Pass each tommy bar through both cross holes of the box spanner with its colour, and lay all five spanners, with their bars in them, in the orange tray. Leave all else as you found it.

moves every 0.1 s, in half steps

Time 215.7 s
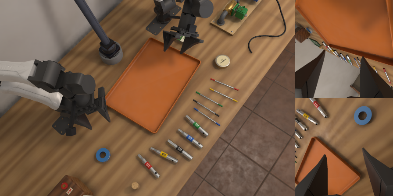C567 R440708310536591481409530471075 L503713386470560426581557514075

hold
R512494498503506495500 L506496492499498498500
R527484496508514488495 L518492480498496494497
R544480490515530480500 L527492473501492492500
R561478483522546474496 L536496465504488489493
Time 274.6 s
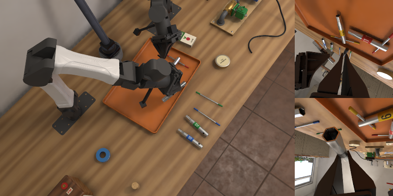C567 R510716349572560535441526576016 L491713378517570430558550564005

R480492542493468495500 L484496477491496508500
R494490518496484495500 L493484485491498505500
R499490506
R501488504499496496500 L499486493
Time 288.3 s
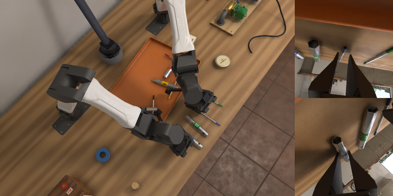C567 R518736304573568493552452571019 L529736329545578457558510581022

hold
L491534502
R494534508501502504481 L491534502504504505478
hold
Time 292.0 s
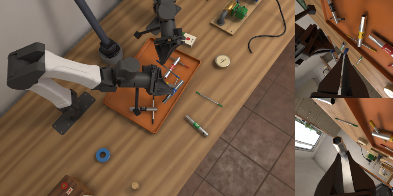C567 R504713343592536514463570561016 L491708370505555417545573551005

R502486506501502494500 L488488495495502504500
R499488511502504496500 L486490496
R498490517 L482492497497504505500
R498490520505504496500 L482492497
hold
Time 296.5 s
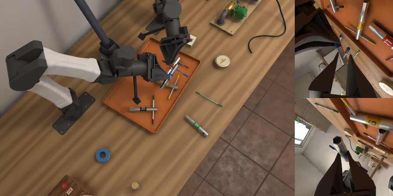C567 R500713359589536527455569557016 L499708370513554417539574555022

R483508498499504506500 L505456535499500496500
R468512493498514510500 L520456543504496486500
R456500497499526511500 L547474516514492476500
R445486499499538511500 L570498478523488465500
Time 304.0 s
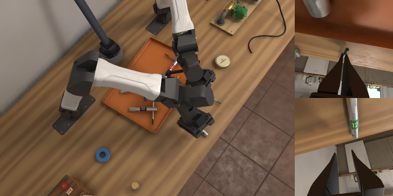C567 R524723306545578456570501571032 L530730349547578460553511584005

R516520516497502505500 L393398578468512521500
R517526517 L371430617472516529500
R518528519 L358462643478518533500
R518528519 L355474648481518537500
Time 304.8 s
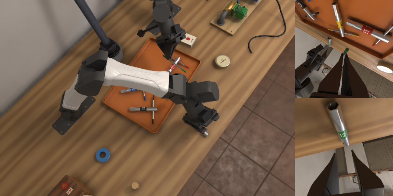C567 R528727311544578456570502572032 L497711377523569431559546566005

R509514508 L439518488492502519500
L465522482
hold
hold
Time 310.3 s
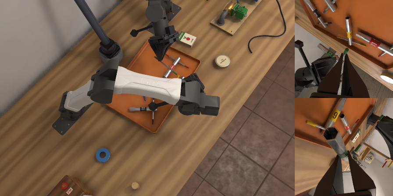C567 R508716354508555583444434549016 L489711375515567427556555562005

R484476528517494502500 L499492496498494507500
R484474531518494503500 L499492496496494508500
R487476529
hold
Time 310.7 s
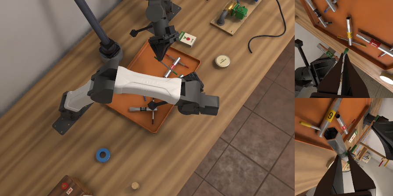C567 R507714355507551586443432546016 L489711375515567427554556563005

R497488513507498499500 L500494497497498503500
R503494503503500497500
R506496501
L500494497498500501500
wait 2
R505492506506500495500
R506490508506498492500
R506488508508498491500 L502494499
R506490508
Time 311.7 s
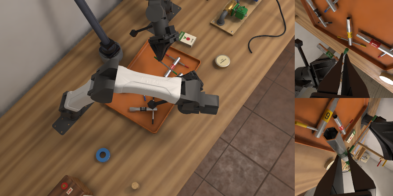C567 R507713356507550586442432544016 L489711375515567427554556563005

R504492505506498495500
R503496503503500497500
R503496500502500499500
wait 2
R499496511502498499500 L505492496497498500500
R495494519503496500500 L508492494496496498500
R495496522 L511490494
R493496524503494500500 L515490493496494498500
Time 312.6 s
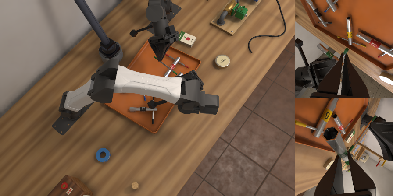C567 R507713357506550586441432544016 L489711375516567427554556563005

R493496524 L516490494
R494496521 L518490493496492498500
hold
L511490494
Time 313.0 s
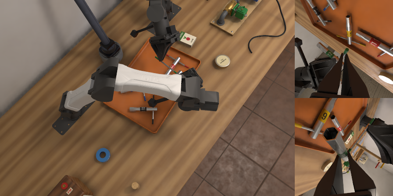C567 R507713359504550587441432542016 L490711375517567427553556564005

R498496507 L508490494496496498500
R498494504 L505490493496498498500
R498494501
R500494503503500500500
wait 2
R494492515504498502500 L514486491494494499500
R489490527505494503500 L522484489493490498500
R486490537505492503500 L528484487493488498500
R484490544505490503500 L531484487493488498500
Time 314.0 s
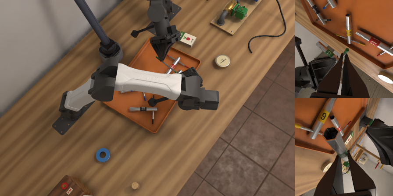C567 R506713360503550587440431542016 L492711375518567428552556564005

R483492545505490503500 L530484489493488498500
R485492541505492503500 L530484489493488498500
R485492538505492503500 L530484489493488498500
R484492537505492503500 L530482489493488498500
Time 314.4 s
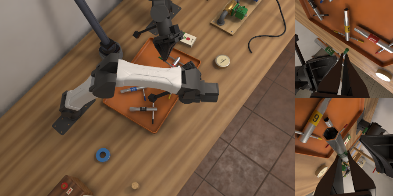C567 R505713365499550587438431539016 L495711375521567428549556566005

R484492537505492503500 L530482489493488498500
R484492537505492503500 L530482489493488498500
R486492530 L525482490
hold
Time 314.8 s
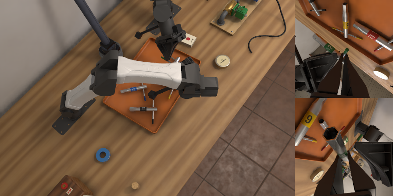C567 R504713369496550587437431536016 L497711375523567429547556568005

R492492512 L511484488
R494492505504502505500 L505484488
R494492502
hold
L507484489493496498500
hold
R494492505 L507484489493496498517
hold
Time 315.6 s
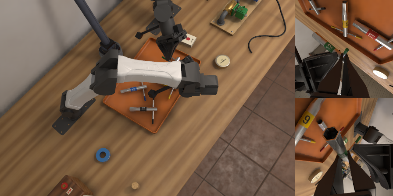C567 R503713369496550587437431536016 L498711375524567429547556568005

hold
hold
L505482491
L501474504
L498462520494498499504
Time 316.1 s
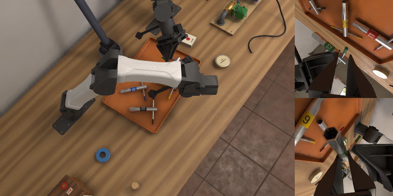C567 R503713369496550587437431536016 L498711375524566429547556568022

R494496508500502500500 L505448537496502495500
R492502512495506497500 L524442551502508490512
R482506522492512496500 L568452529507514476500
R474504534489520493500 L615470504512520461514
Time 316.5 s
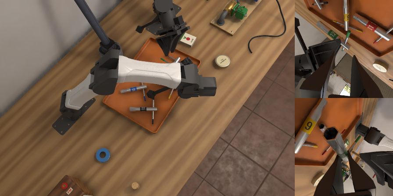C567 R501717370495550586440430538016 L501704379526564427548557567038

R468498552488528489500 L649488489517526452500
R464498566491538486500 L659498483522534445512
R463506577491548486500 L663490474518540441500
R465518583490556488500 L661476469514544439508
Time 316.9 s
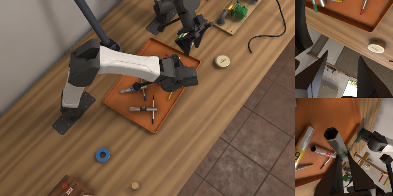C567 R490720377503555583446431548016 L524706380536567435559537571064

R474524581493558488500 L648468466510542440500
R486528577493558488500 L631468467507538445503
R501544561494552489500 L601470471504532455500
R514558543495544494500 L573472476502526465500
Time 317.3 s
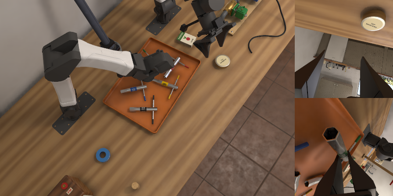C567 R479727387516561578457433561016 L542706378541564436573519566075

R526552525 L547474479
R530538511501524492500
R529530507
R519528505 L514480483
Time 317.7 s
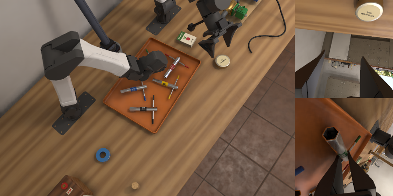C567 R480734391528561574464435567016 L548705378543562434579509560075

R510532502
R503534500
hold
L513480484
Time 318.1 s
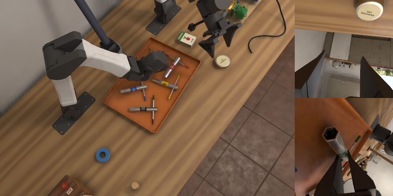C567 R483734392531559575463435566016 L548705378542562434580509559075

R491536495
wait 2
R488538495
R486542493
R486544493
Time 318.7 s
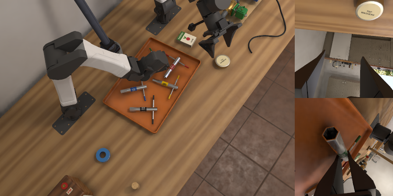C567 R483734392532558575463435566016 L548705377542562434580509559075

R486546493
R484548493
R482548491490504510510
hold
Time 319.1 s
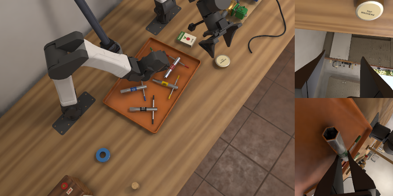C567 R484734393532557576462435565016 L548705377542562434580509559075

hold
hold
R483546483489504512500
R493504479491502505500
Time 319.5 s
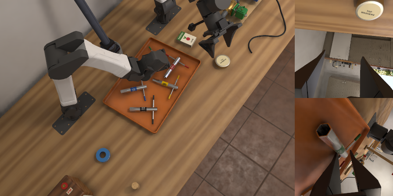C567 R484733394532555577461434564026 L548704377542562434580509559075

R504460471496500498500
R508432450496500495500
R506416422493504495515
R503422384482518491500
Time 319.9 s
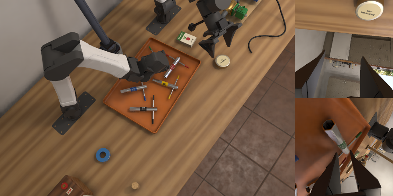C567 R485730388533557575463435566026 L548704377542562434580509559075

R487448352471532490529
R474470330461544491500
R467490315454552491511
R463500307451556497500
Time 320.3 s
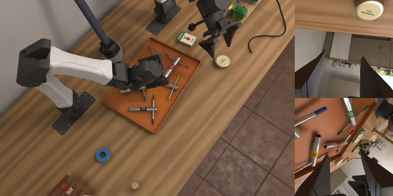C567 R486719367552560561470446579066 L548704377542562434580509559075

R470494307449556495507
R483472307448556491500
R490454306447556486500
R487450306446556490500
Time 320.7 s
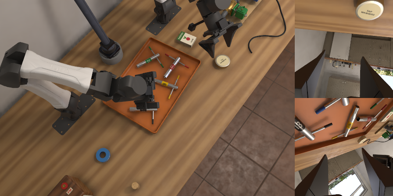C567 R485714341570565531491465593073 L548704377542562434580509559075

R486450304445556493500
R494438300446558490500
R501430303445556486500
R502444320448550491500
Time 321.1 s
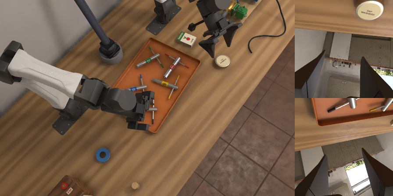C567 R484709314576565496517486597073 L548704377542562434580509559075

R501464344455544498500
R505474377464534501500
R509480407472524500500
R509482436479516499500
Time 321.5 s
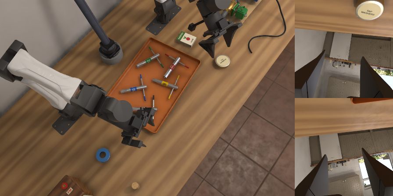C567 R483706298572564474533500594073 L548704377542562434580509559075

hold
hold
hold
hold
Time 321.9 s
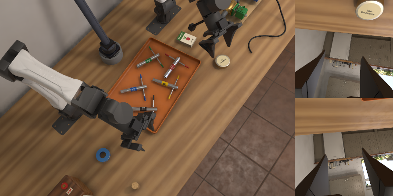C567 R482707294570564469537505593073 L548704377542562434580509559075

hold
hold
hold
hold
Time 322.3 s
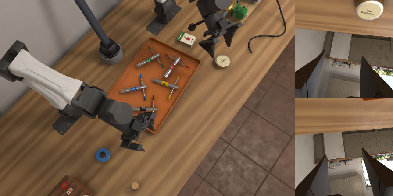C567 R482707294570564468537505593073 L548704377542562434580509559075

hold
hold
hold
hold
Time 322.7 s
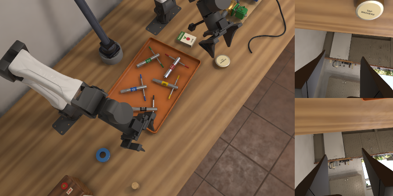C567 R482707294570564468537505593073 L548704377542562434580509559075

done
